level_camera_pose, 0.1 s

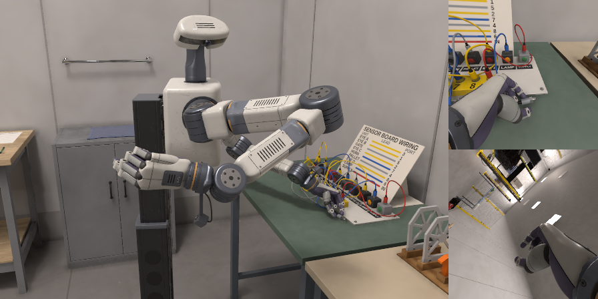R -209 257 774, -80 -25 55, -55 -8 -83, 12, tips 15 28 125, 15 66 125, 6 44 74, -10 40 66, -22 39 59. L 456 687 1406, 27 79 -55, -90 0 -44, 11, tips 15 -29 124, 15 -66 125, 7 -44 74, -10 -40 66, -22 -39 60. Base. Camera 710, 0 29 96, 100 0 0
R448564444420475555445492417012t500500500i500500500m500500500r500500500l500500500 L614672602527579445410500456011t500500500i500500500m500500500r500500500l500500500 B500500500

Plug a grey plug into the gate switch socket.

L614673601r500500499
